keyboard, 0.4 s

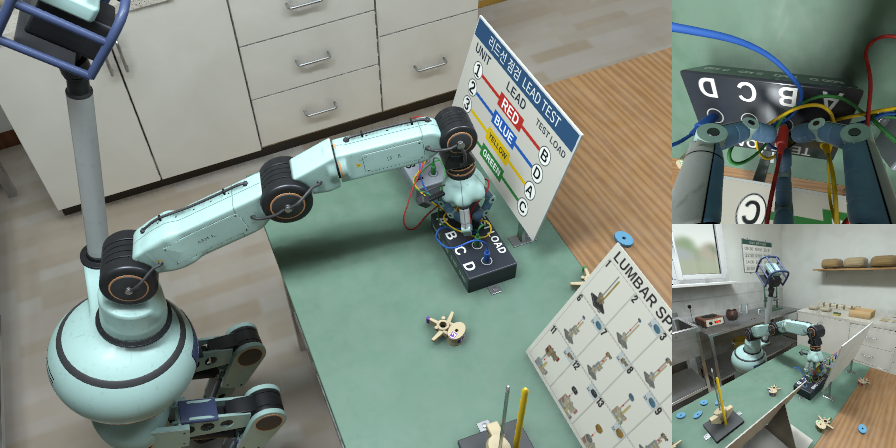R 159 1253 1093, 12 99 -7, 12 6 99, 20, tips 0 -18 133, 15 9 133, -16 9 133. Base. Camera 1322, -7 74 66, 100 10 0

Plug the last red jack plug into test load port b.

> x10 thumb 0 5 0 index -4 -3 0 middle 5 -3 0
